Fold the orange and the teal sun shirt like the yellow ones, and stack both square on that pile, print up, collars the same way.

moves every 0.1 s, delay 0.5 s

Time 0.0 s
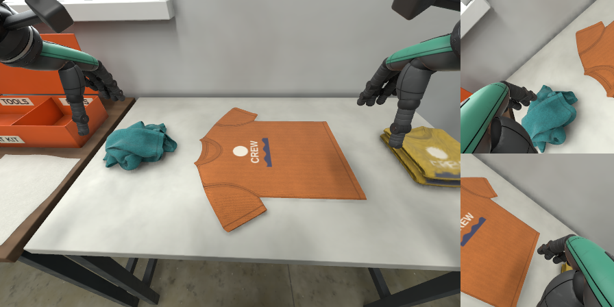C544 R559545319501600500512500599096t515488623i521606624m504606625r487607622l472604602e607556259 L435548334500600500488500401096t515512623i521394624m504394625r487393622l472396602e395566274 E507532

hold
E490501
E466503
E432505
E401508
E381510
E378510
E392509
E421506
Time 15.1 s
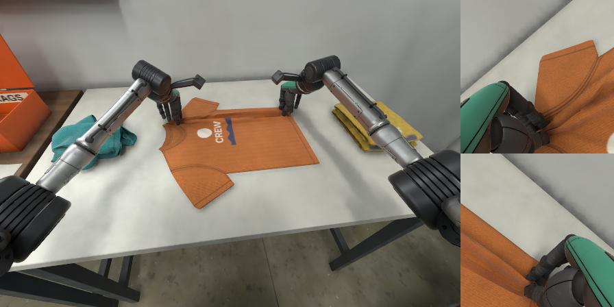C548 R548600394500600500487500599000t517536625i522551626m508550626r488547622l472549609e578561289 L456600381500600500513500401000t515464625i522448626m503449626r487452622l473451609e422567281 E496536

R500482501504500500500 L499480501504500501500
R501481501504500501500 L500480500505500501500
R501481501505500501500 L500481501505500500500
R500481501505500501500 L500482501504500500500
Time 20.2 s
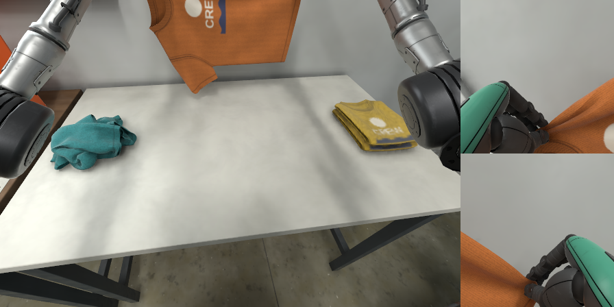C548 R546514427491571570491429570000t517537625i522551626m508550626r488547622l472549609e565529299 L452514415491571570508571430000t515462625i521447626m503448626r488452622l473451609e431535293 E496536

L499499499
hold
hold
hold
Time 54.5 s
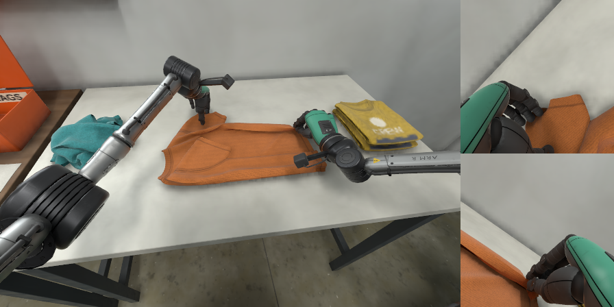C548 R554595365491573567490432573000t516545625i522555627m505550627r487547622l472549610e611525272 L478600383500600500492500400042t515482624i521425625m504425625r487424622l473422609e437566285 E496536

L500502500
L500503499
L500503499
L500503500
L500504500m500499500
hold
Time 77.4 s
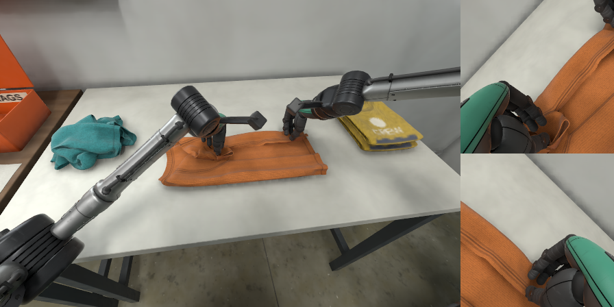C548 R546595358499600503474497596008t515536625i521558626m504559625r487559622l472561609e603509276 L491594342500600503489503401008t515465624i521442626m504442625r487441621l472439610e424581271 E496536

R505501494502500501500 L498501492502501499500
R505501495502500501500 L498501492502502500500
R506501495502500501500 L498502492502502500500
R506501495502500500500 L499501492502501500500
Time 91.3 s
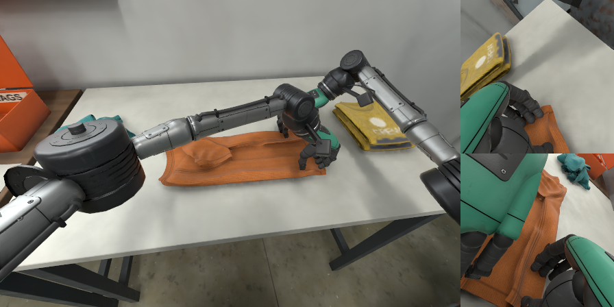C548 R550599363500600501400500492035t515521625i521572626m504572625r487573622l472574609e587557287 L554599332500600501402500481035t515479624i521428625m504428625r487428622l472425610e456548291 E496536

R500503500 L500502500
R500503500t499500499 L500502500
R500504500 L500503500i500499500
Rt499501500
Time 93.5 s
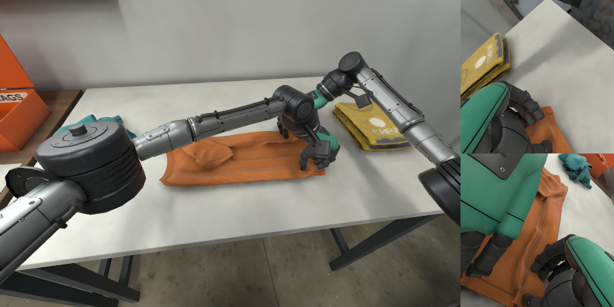C548 R550600363501600501400501492027t515526625i521569625m504567625r487567622l472569609e587557287 L554600332500600501402500480027t515475625i521432625m504433625r487433622l472429610e456549291 E496536

Rt501507500i500494500m500495500r500494500l500494500 Lt500494499i500504500m500505500r500505500l500506500
Rt500507500i500494500m500495500r500494500l500494500 Lt500493499i500504500m500505500r500505500l501505500
Rt500508500i500493500m500494500r500494500l500494500 Lt501493499i500504500m500505500r500505500l501505500
Rt500503499i500493500m500494500r500494500l500494500 Li500505500m500506500r500505500l500505500
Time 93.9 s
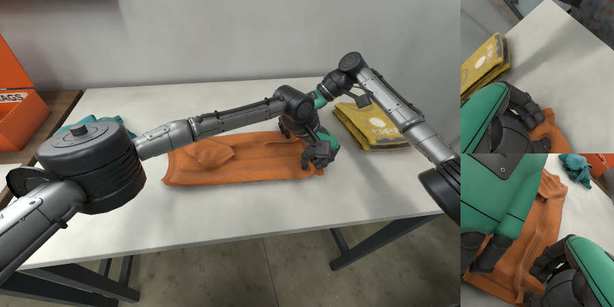C548 R550600363500600501400501492017t514530625i521563626m504561625r487561622l473562609e587557287 L554600332500600501402500480018t515470625i521437625m504439625r487439622l472436610e456549291 E496536

Ri500491499m500494500r500494500l500495500 Lt501494500i500505500m500506500r500505500l500505500
Ri500490498m500493499r500495500 Lt501494500i500506500m500506500r500506500l500505500
Rm500493499 L499504501t501498499i500506500m500502499r500505500l500505500
Rt501512497m500497498 Li500507499
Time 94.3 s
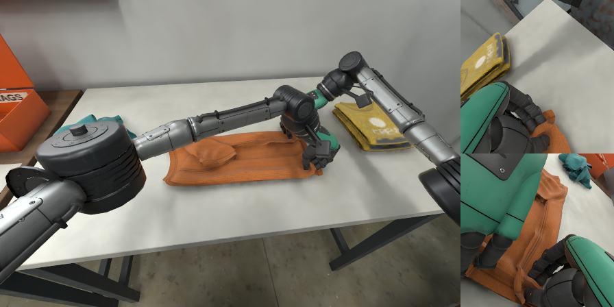C548 R550599363501600501400501492008t515534626i521558626m504556626r487554622l472554610e587557287 L554600332500600501402500480009t514466625i521441625m504443626r487445622l473443609e456549291 E496536

Rt502520494i499491496m501497497 L499504501i500508498
Rt502525492i498488495m501496496 Lt501491498i500505498m500503499
Lt502484496i500507497m500505498
Lt502477493i499509496m501506497
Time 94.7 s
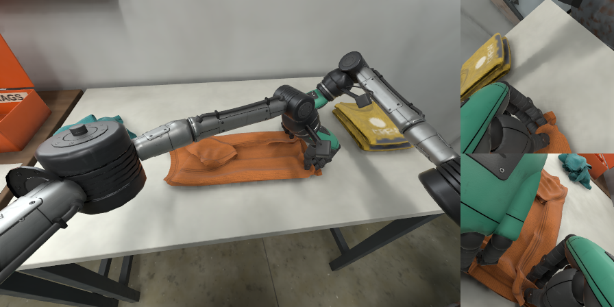C548 R550599363500600501400500492005t515532625i522552626m504551626r487547622l472549610e587557287 L555599332500600501402500481005t514466626i521444626m504446627r487451622l472450609e457549291 E496536

R500504501 Lt502477492i499511496m501506497
hold
hold
hold
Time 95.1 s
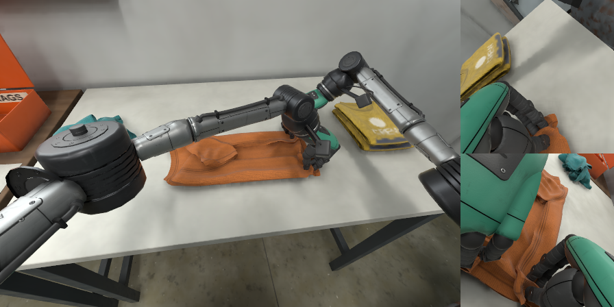C548 R550600363500600501400500492002t514536625i521553626m504552625r487547622l472549610e587557287 L554600332500600501402500480004t514466625i521447626m504447626r487452622l472451609e456549291 E496536

hold
R500501500 L499501500
R500498501 L499498500499500500500e497495502
R500495501 L499495500499500499500e496492503
R500493500500500501500 L499493500e496492502
R500492500 L499492499500500499500e497494501
R499492500 L499492499500500499500
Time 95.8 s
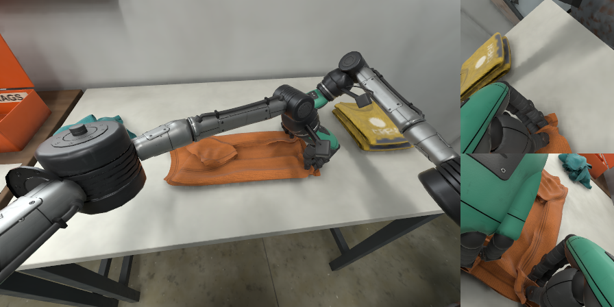C548 R550599363501600500400501492002t514536625i520553626m504553625r487547622l472549610e587557287 L554599332500600501402500480002t515464625i522447626m504447626r487452622l472451609e456549291 E496536

R496489500m500493497 L497490499500500498500
R494487499500500499500 L495488499500500497500
R494486499 L493486499501500496500
R494486499500501499500 L493485499501500496500
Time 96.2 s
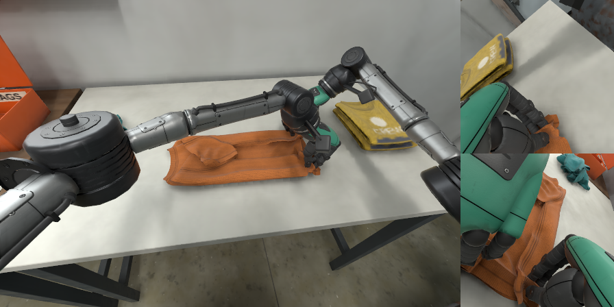C548 R550597363500600500400500492002t514536625i520553626m504553626r487547622l472549610e587556287 L554597332501600500402501480002t515464625i522447626m504447626r487452622l472451609e455545291 E496536

R494485499500501499500 L493485499500500496500
R494485499500501498500 L494485499500500496500
R494486499 L494486499501500496500
R494487499 L494487499501500496500
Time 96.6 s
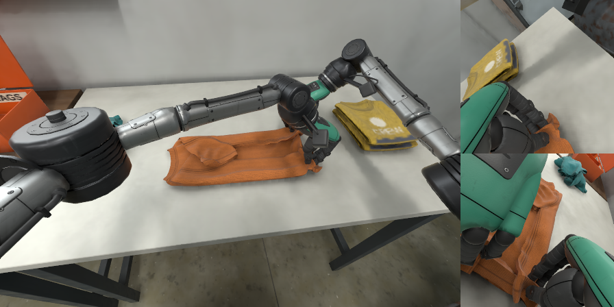C548 R548592363501600500400501492002t514536625i520553626m504553626r487547622l472549610e587555288 L552592332505600501402505480002t515464625i522447626m504447626r487452622l472451609e450545292 E496536

R496491499 L496491499
hold
hold
hold
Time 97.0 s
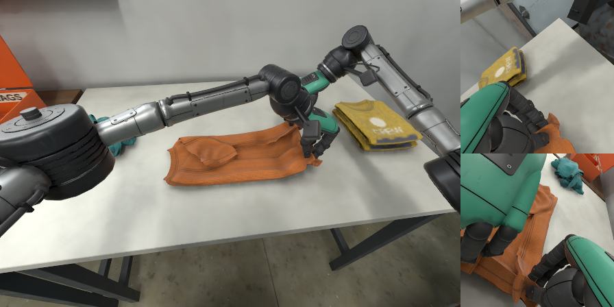C548 R546585363503600500400503494002t514536625i520553626m504553626r487547622l472549610e586553289 L549585331511599502403511480002t515464625i522447626m504447626r487452622l472451609e444544293 E496536

hold
R493494499500500498500 L492495498500500498500
R487489498500500497500 L485490497501500496500e478498499
R484486498500500497500 L481487497501500495500
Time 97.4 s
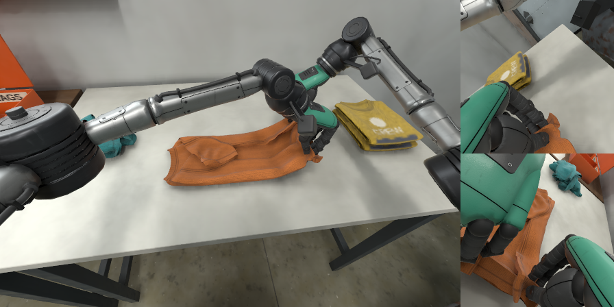C548 R545583362503600500400503494002t514536625i520553626m504553626r487547622l472549610e586552289 L549583331513599502403513480002t515464625i522447626m504447626r487452622l472451609e442544293 E496536

R485487498 L482487497501500495500
R485487498500500498500 L483488497501500495500
R485487498500500497500 L484488498501500496500
R485487498500500497500 L483488498500500496500
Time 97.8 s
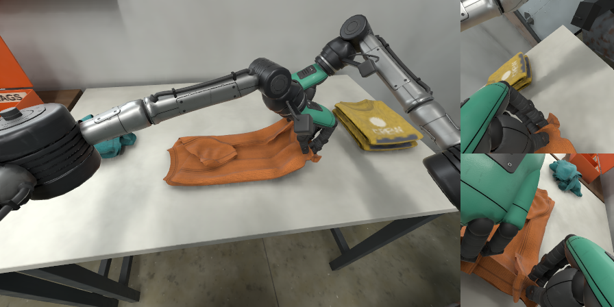C548 R542581362505600500400505494002t514536625i520553626m504553626r487547622l472549610e585552290 L545581331516599503403516480002t515464625i522447626m504447626r487452622l472451609e438544292 E496536

R485488498500500498500 L482488497500500495500
R484491498500501498500 L482491497501500495500
R483494497501501497500 L482494497501500496500
R482496497 L482497497500500496500
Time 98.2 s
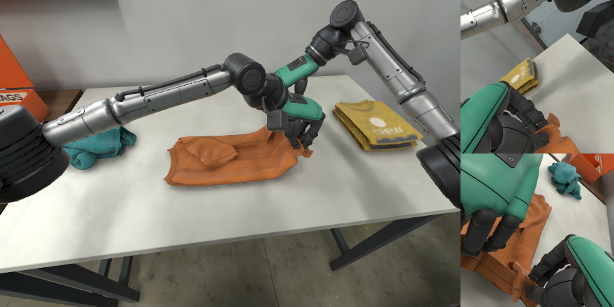C548 R536575361509600500401509494002t514536625i520553626m504553626r487547622l472549610e582549292 L538576330523597505405524481002t515464625i522447626m504447626r487452622l472451609e428544291 E496536

R482496498500500498500 L481497497500500496500
R482497498500500498500 L481496497501501496500e480502491
R482496497500501498500 L481497497501501496500
R482496497500501498500 L481497497500500496500
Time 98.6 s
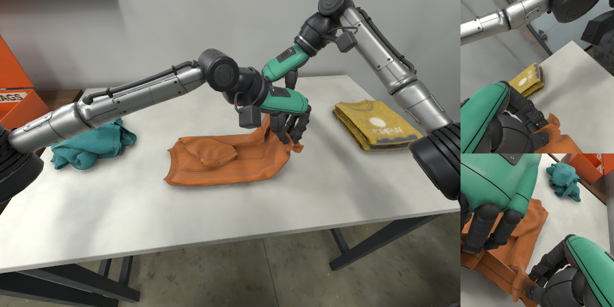C548 R529572361513599500401513495002t514536625i520553626m504553626r487547622l472549610e579548294 L531571329530595507407530481002t515464625i522447626m504447626r487452622l472451609e419546288 E496536

R483496497500500497500e491493504 L481497497500500496500
R483497497 L481497497500500496500
R482497498501501498500 L482497498501500496500
R483501498501501498500 L482501497501500496500
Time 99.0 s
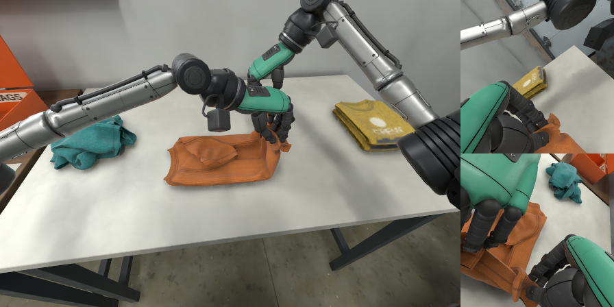C548 R521570360516599500401516495002t514536625i520553626m504553626r487547622l472549610e574547296 L523570328536593508409536482002t515463625i522447626m504447626r487452622l472451609e410548284 E496536

R483505497500500498500 L482505497500500497500
R483507497500500498500 L483507497500500497500
R483507498500500498500 L483508498501500496500
R484507498500501498500 L483508498501501496500
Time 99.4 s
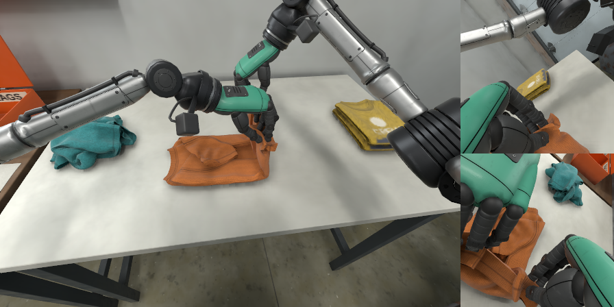C548 R514569359519598500402519496002t514536625i520553626m504553626r487547622l472549610e570545297 L515568327541591509411542482002t515463625i522447626m504447626r487452622l472451609e403550279 E496536

R483507497500501498500 L483507497500501496500
R483507497501500497500 L483507497500500496500
R483507497501500497500 L483508497501500497500
R483507497 L482507497501500497500e489503485
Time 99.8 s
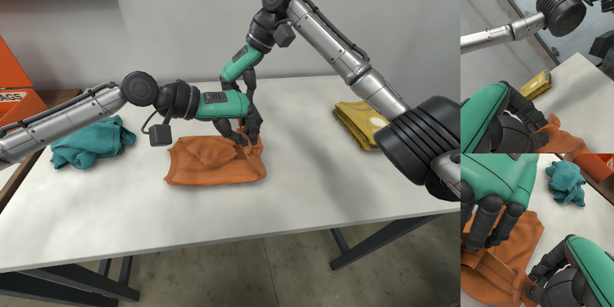C548 R506571358522597500403522496002t514536625i520553626m504552626r487547622l472549610e565545298 L507571326546588510414547482002t515463625i522447626m504446626r487452622l472451609e396554272 E496536

R484507498500501498500 L483508498500500496500e490503485
R485509498500501498500 L484509498500500496500
R486511498500500498500 L486512498500500497500
R487513498500500498500 L487513498501500497500
